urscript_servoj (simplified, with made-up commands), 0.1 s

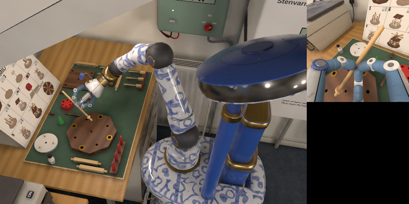R joints 45 25 10 114 75 60 1, 555 -96 969, 65 61 -45, 28 -75 -60, 4, tips 0 -13 133, 6 5 133, -6 5 132. Torso joints 448. Base. Camera 52 721 2062, 12 -63 -77, -98 -19 0
servoj([0.7894, 0.4308, 0.1763, 1.9838, 1.3106, 1.0525, 0.0109])
rq_move(248)
set_thumb([0.000, -0.013, 0.133])
set_index([0.006, 0.005, 0.133])
set_middle([-0.006, 0.005, 0.132])
set_torso([0.448])
set_base([0.000, 0.000, 0.0000])

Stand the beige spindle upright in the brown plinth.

servoj([0.8669, 0.4611, 0.1936, 2.1153, 1.4253, 1.2389, -0.5247])
rq_move(255)
set_thumb([0.000, -0.009, 0.130])
set_index([0.002, 0.002, 0.129])
set_middle([-0.003, 0.002, 0.129])
